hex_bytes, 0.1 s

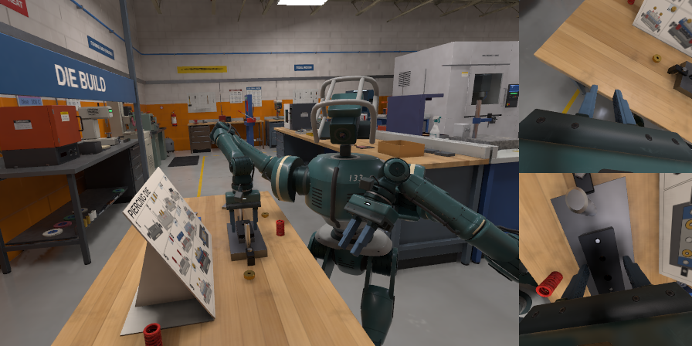R -66 392 885, 0 100 -1, -99 0 -16, 62. L 199 328 608, -57 76 -30, -46 1 89, 29. Base. Camera 445, -1 23 97, 100 4 0

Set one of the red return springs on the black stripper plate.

8018017CD80080080070681483B7F87EE800816BCE800800800
